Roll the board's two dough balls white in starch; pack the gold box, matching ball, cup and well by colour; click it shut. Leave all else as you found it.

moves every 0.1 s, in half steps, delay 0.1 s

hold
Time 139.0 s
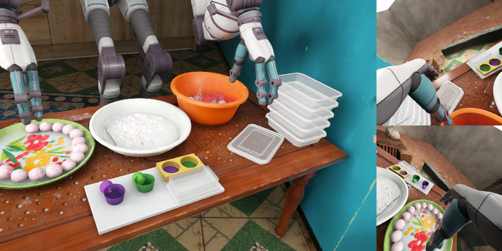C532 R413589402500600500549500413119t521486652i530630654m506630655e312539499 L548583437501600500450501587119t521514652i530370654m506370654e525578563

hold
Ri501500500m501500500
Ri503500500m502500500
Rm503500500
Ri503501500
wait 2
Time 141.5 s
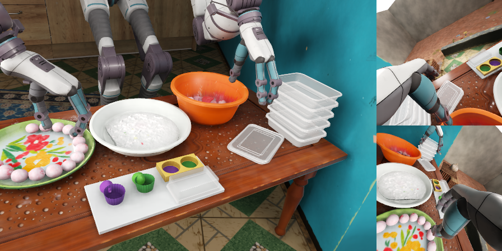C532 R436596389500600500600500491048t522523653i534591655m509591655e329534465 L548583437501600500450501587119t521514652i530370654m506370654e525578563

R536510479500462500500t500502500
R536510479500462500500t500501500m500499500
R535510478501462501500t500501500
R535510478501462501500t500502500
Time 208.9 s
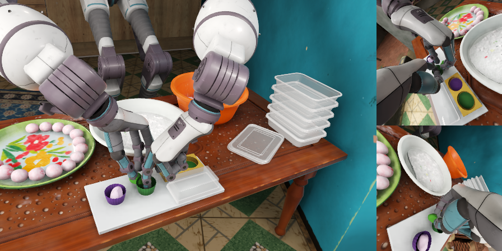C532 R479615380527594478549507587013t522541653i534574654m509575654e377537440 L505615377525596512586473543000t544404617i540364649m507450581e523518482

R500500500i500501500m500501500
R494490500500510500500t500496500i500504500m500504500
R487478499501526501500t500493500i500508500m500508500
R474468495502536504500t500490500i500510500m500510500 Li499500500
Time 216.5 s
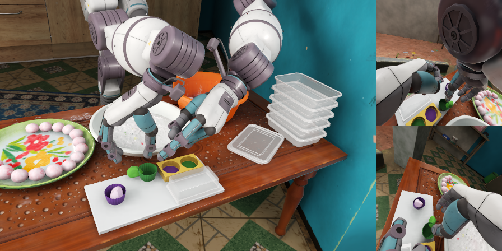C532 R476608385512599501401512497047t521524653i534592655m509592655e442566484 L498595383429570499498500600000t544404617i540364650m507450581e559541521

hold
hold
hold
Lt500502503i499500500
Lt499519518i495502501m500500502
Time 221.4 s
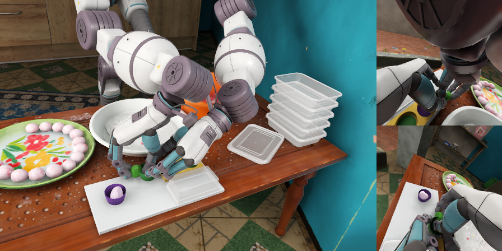C532 R478620385505600501401505491023t522536653i534579654m509579654e434566479 L488614383426567506508500600022t521472653i522412655m509446593e542547514

hold
hold
Lt500499500i500502500
L501500501t500495499i501506499m500500499
L500500503t500499500i500502500m500499500
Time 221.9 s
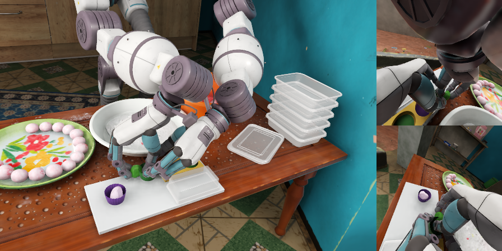C532 R478620385505600501401505491023t522536653i534579654m509579654e434566479 L488614384426567506508500600022t521471653i522413655m509446593e542548514

Lt500498500i500503500m500499500
L500504500t500501500i500499500m500500501
L501506499
L500508500
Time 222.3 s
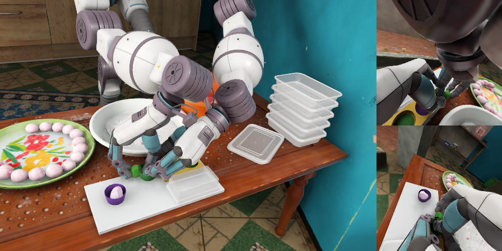C532 R478620385505600501401505491023t522536653i534579654m509579654e434566479 L488615384426567506508500600019t521469653i523416655m509445593e542548515

L500508500
L500508500
L500506500
L500508500
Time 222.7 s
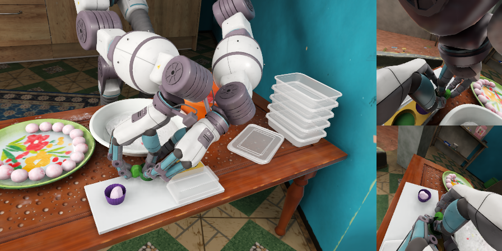C532 R478620385505600501401505491023t522536653i534579654m509579654e434566479 L488616384426567506508500600019t522470653i523415655m509446593e541548515

L500508500t500500501
R500500500 L500500500t499498500i500502500m500500499
Lt499495499i500505499m500500496
hold
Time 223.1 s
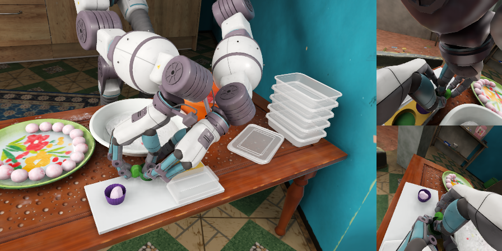C532 R478620385505600501401505491023t522536653i534579654m509579654e434566479 L488616384426567506508500600019t522469653i523416655m509446593e540548514

Lt500495499i501505499m500500496
Lm500500496
Lt499495499m500500496
Rt500501500m500499500 Lt499497500i499500500m500500496
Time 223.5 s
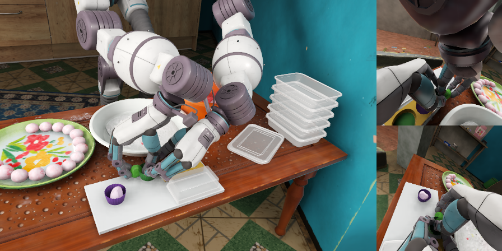C532 R478620385505600501401505491023t522536653i534579654m509579654e435566479 L488616384426567506508500600013t522466652i524420654m509445587e541548514

Rt500502500 Lt499499500i499499500m500500496
Ri500499500 Lt499501500i499498500m500500498
Ri500498500m500499500 Li500497500m500500501
R500498500m500498500 Lt499502501m500500503
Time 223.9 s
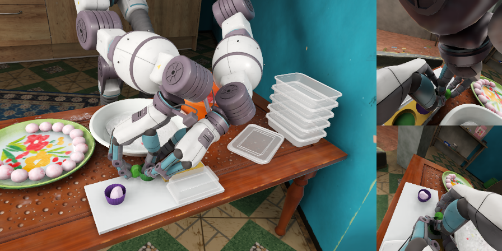C532 R478620385505600501401505491021t522537653i534579654m509579654e435566479 L488616384426567506508500600013t522466652i523419654m509445583e541548514

R499496499t500502500 Li499497501m500500504
R499494499 Lm500500504
R499492499i500498500m500498500 Lm500500503
R500490500t500502500 Li500502500m500500503
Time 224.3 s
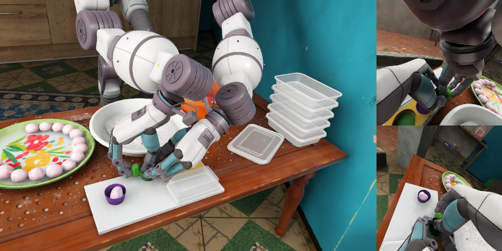C532 R478619385505600501401505491019t522538653i534578654m509578654e434566479 L488616384426567506508500600016t523467653i523415655m509446588e541548514

R499492501t499500500i500500501m499500500
R497492500i500501500m500501500
Lm500500501
Lt499501500i500498500
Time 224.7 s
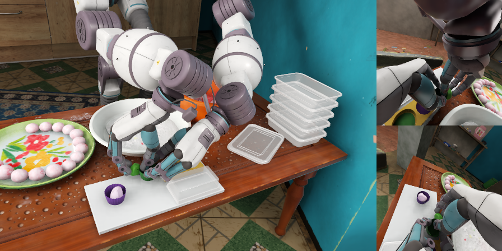C532 R477617385505600501401505491019t521538653i534577655m509578655e434566479 L488616384426567506508500600016t523468653i523417655m509446590e541548514

Rm500499500 Lm500500501
L500500500t498500500i500501500
R500500500 Lt499501500i500499500
R499500499t500496500i500504500m500504500 L507494501t499502500
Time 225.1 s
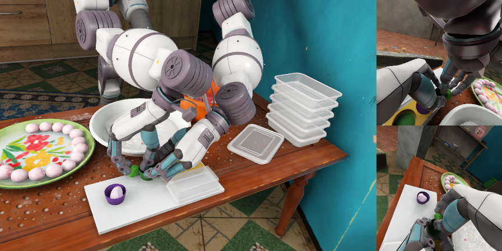C532 R477617385505600501401505491019t521538653i534578654m509578655e434566479 L488616384426567506508500600017t523468653i523416655m509446591e541548514

R497504497t500493500i500507500m500507500 L517484502t499504500i499496500m500500501
R498504496t500492500i500508500m500509500 L538472506t499506500i499494500m500500502
R500504497499498501500m500506500 L561466514t499506500
L574460523
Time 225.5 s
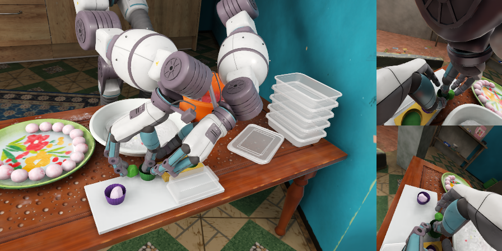C532 R477618384505600501401505491033t521531653i534585654m509585655e434566478 L494612385426567506508500600024t522473653i522411655m509446592e544547516

R500504500500500500500 L576450533t500502500e568484542
R501502499500496503500 L569438541501496496500i500499500
R503500497500488506500 L559430548505490486500
R504498496497480509500 L551426554508486477500
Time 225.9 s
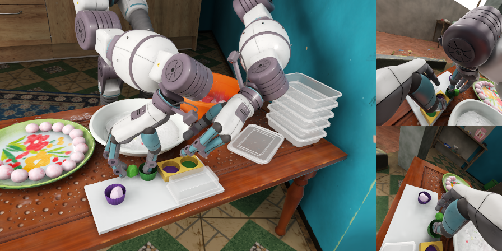C532 R477619384503600501401503488036t521530653i534586654m509587655e434566478 L509600392428569504505499600028t521475653i522409655m509446593e559544525

R504496493497472511500 L551424554506484473500
R507496493496466513500 L551430557506482473500
R508496491495464514500 L554436559508482474500
R508498491493464513500 L556446566508482474500
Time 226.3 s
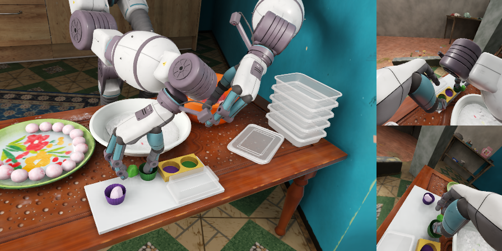C532 R478618382494600498406494467036t521530653i534586654m509587655e430566477 L521585404443582499491495599028t521475653i522409655m509446593e580532539

R510496493493464513500 L557456571508482471500
R508498494493464513500 L559466575508482471500
R511498494492464512500 L559466575509484473500e540460557
R510500495490464510500e455508498 L559466575509484473500e537460554
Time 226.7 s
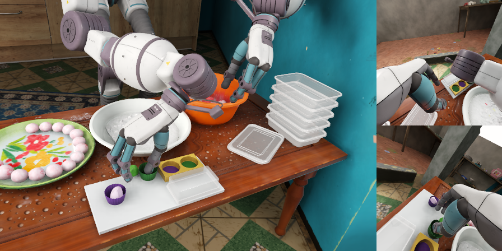C532 R480617381485598491419482443036t521530653i534586654m509587655e424568477 L534576420462592495476495597028t521475653i522409655m509446593e592523553

R508500497489464509500e449510499 L560466573508482471500e533462550
R506502497490464507500 L556470572509482470500
R507500498492464506500 L551472568511482471500
R506502497494466503500 L546476560509482473500
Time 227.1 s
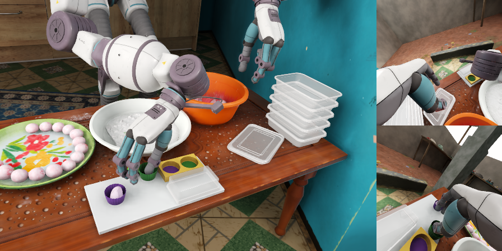C532 R481617379482596479439473426036t521530653i534586654m509587655e414570477 L547569435482598496462497592028t521475653i522409655m509446593e599515565

R504502496497466500500 L537480548509482473500
R507504496500464500500 L525488532508486477500
R508504491501464499500e442496489 L510496512
R508502483500464497500
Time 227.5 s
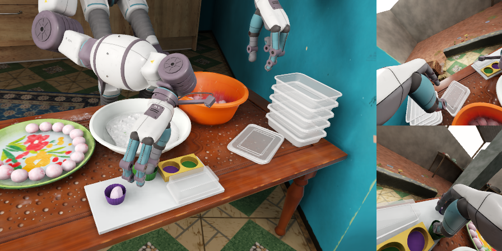C532 R483618378487596473461470413036t521530653i534586654m509587655e403571478 L555565445499600499451501587028t521475653i522409655m509446593e601512570

R509500479500464497500
R511500474501464499500
R513498469501464499500 L500500500501500499500
R513500463500464497500
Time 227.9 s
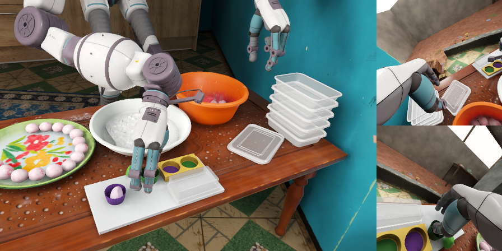C532 R486618374494596471485471405036t521530653i534586654m509587655e393569474 L555565445500600500451500587028t521475653i522409655m509446593e601512569

R514500461500464497500e464474466
R514500459500464497500e465470461
R514500459501464499500
R513498460501466499500
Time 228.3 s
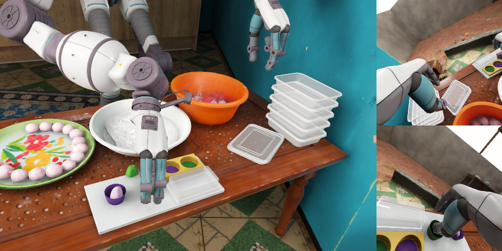C532 R489618366502596471511471405036t521530653i534586654m509587655e386563467 L555565445500600500451500587028t521475653i522409655m509446593e601512569

R512498464500470497500
R510498469500478497500
R508498474
R501496484503498500500
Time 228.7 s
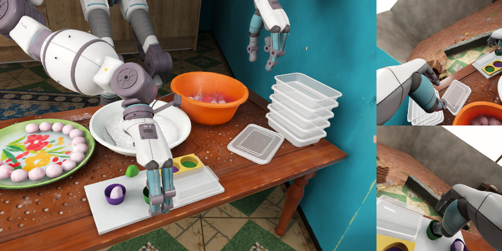C532 R492618359508596472529471409036t521530653i534586654m509587655e383558460 L555565445500600500451500587028t521475653i522409655m509446593e601512569

R500494497506500500500
R499484504510500501500
R499476507511500503500
R495468511513500504500e488480481
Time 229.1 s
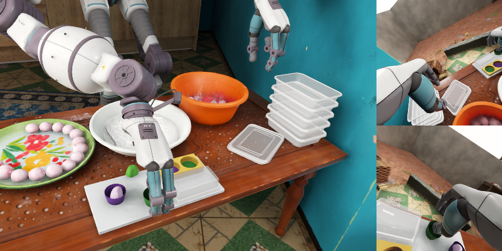C532 R492615358507597477529476408036t521530653i534586654m509587655e383556457 L555565445500600500451500587028t521475653i522409655m509446593e601512569

R489464520513500504500e481480482
R480468533510498504500e469486492
R469484550510498504500e456494505
R464496562513498504500
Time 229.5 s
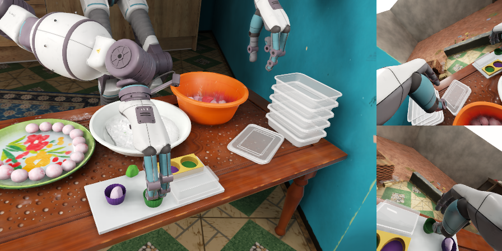C532 R489609364505599485531484406036t521530653i534586654m509587655e379553455 L555565445500600500451500587028t521475653i522409655m509446593e601512569

R461498565513498504500
R462500560513498504500
R468500555513498504500
R473502543510498504500e469492504
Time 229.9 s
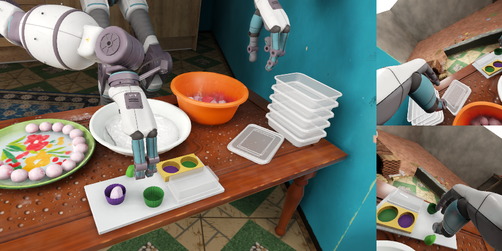C532 R481609378502600493532493406036t521530653i534586654m509587655e368553458 L555565445500600500451500587028t521475653i522409655m509446593e601512569

R480506533510498504500
R486508520509500503500
R496506510507500501500
R499502504
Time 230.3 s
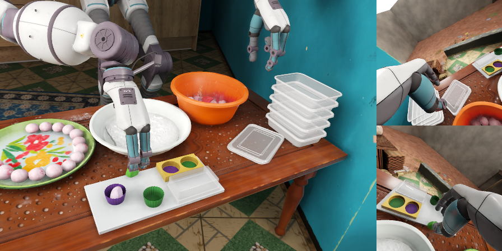C532 R477610385500600499533499406036t521530653i534586654m509587655e363552459 L555565445500600500451500587028t521475653i522409655m509446593e601512569

hold
hold
hold
R497510503501484501500t500497500i500502500m500502500
R495522506503470503500
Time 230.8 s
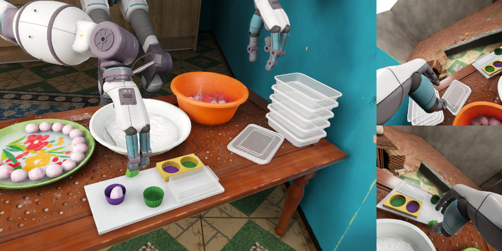C532 R477610385500600500533500406036t521530653i534586654m509587655e363552459 L555565445500600500451500587028t521475653i522409655m509446593e601512569

R495530506504464504500
R497530503506462503500
R500528500504466501500
R499526499503472500500
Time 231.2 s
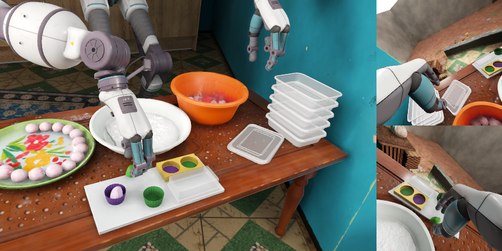C532 R476615386497600503555504417041t521527653i534588654m509589655e359548457 L555565445500600500451500587028t521475653i522409655m509446593e601512569

R500522500503482500500
R500516500
R500510500
hold
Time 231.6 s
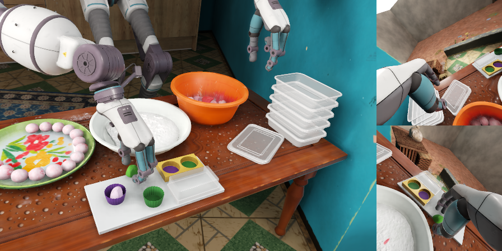C532 R476620386496600504566506425041t521527653i534588654m509589655e359546455 L555565445500600500451500587028t521475653i522409655m509446593e601512569

hold
hold
hold
R500502503497484497500t500504500i500497500m500496500e487484490
R500502503494472495500t500507500i500493500m500492500
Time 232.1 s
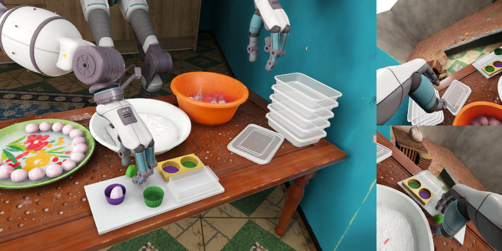C532 R476621386496600504567505426041t521527653i534588654m509589655e359546455 L555565445500600500451500587028t521475653i522409655m509446593e601512569

R497500500497480494500t500510500i500490500m500490500 L500500500
R497500500500492497500t500504500i500495500m500494500
R500500500t500503500i500496500m500496500
Rt501500500i499500500m500499500
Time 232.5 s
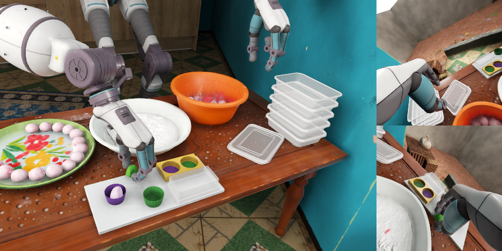C532 R476621386499600501576502435024t521535653i534580655m509579655e356543453 L555565445500600500451500587028t521475653i522409655m509446593e601512569

Rt500501500i499499500m500498500
Ri500499500m500499500
Rt500504500i500497500m500498500
Rt500502500i500499500
R500498500t500502499m500498499
R500480500500498500500t500502500i500499500m500497499
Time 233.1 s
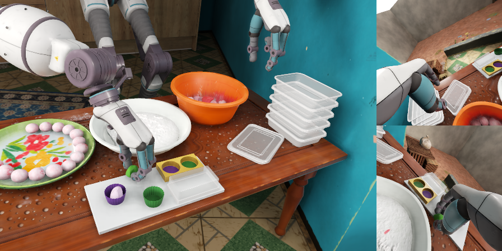C532 R476621386499600501576502435019t522538653i533577655m509577655e356543453 L555565445500600500451500587028t521475653i522409655m509446593e601512569

R500458503500494500500
R503436511500492500500t500502500
R506428528500492500500i500499500
R517446560500492500500
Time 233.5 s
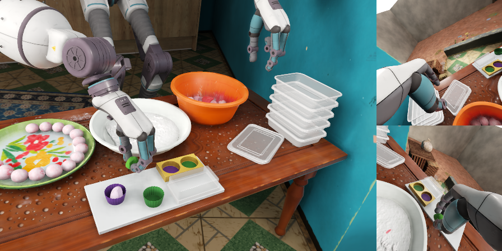C532 R476613387499600501578501438017t522539653i533576655m509575654e353540452 L555565445500600500451500587028t521475653i522409655m509446593e601512569

R527476588500490500500
R531496604500490500500
R530500605500490500500e496516518
R528500604501490499500e500516517
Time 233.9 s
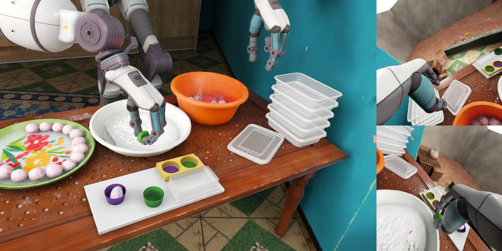C532 R481605404499600500582501443016t522539653i533576655m509575654e351540454 L555565445500600500451500587028t521475653i522409655m509446593e601512569

R528504601501490499500e503522520
R528518595501492501500e509528522
R524532583501492501500
R516550550501490499500
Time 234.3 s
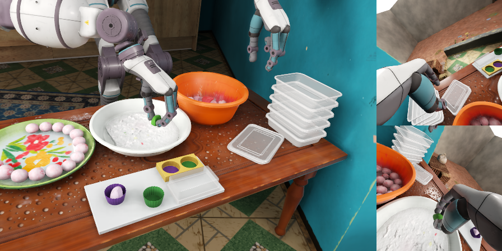C532 R487607426499600500586501449016t522539653i533576655m509575654e351545458 L555565445500600500451500587028t521475653i522409655m509446593e601512569

R505566521501490499500
R502560504501492499500t499500500
R500546500500496500500m500499500
R500526500
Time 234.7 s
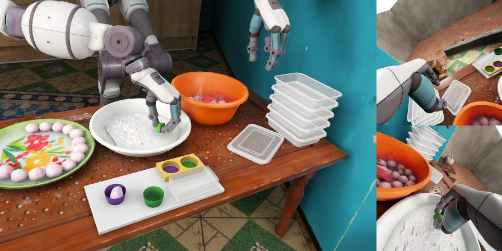C532 R489618433500600500589500455016t522539653i533576655m509575654e353549462 L555565445500600500451500587028t521475653i522409655m509446593e601512569

hold
hold
Rt500501500
hold
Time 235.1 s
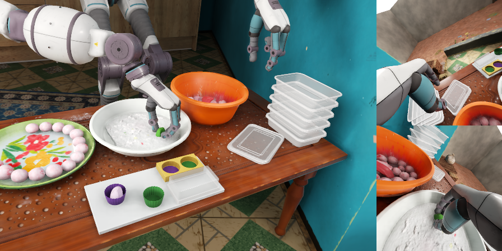C532 R489622433500600500589500455016t521539653i533576655m509575654e353550463 L555565445500600500451500587028t521475653i522409655m509446593e601512569

hold
hold
Rm500499500
hold
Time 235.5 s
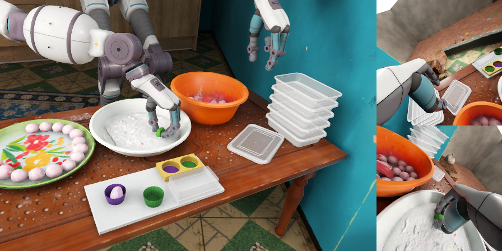C532 R489622433500600500589500455016t521539653i533576655m509575654e353550463 L555565445500600500451500587028t521475653i522409655m509446593e601512569

hold
hold
hold
hold
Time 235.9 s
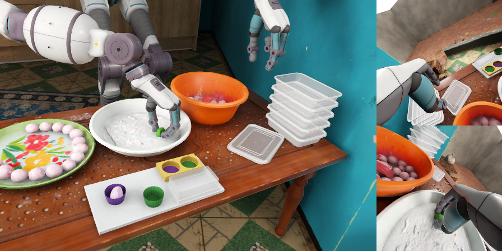C532 R489622433500600500589500455016t521539653i533576655m509574655e353550463 L555565445500600500451500587028t521475653i522409655m509446593e601512569

hold
R496498502503500506500m500500499
R490494505506500514500t500497500i500503500m500504500
R490488505510500521500t500495500i500507500m500508500
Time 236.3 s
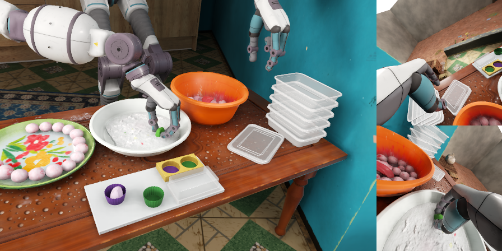C532 R488622433498600501589502455016t521539653i533576655m509574655e354550463 L555565445500600500451500587028t521475653i522409655m509446593e601512569

R492482503513500527500t500494500i500507500m500508500
R490480505515500528500
R489480506513498527500e536486465
R483484509510500521500e522486474
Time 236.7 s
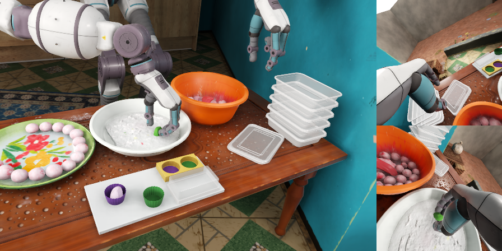C532 R485618434481598510587521456029t521533653i533583655m509583654e360548457 L555565445500600500451500587028t521475653i522409655m509446593e601512569

R476488511508500515500
R472494515
R469496515502500504500
R468498516
